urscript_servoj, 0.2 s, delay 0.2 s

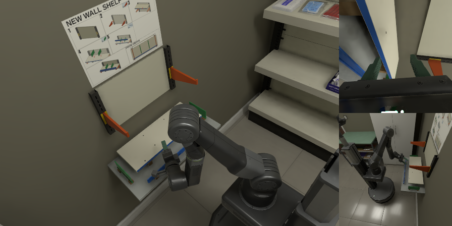R joints -42 50 123 -107 76 76, 502 152 870, 86 -47 -21, 23 0 97, 66. Torso joints 377. Base. Camera -109 535 1858, 56 -41 -72, -68 -72 -13
servoj([-0.7417, 0.8721, 2.1386, -1.8746, 1.3211, 1.3336])
rq_move(103)
set_torso([0.377])
set_base([0.000, 0.000, 0.0000])

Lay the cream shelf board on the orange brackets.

servoj([-0.7162, 0.9209, 2.1261, -1.9133, 1.3635, 1.3808])
set_base([0.000, 0.000, -0.0001])
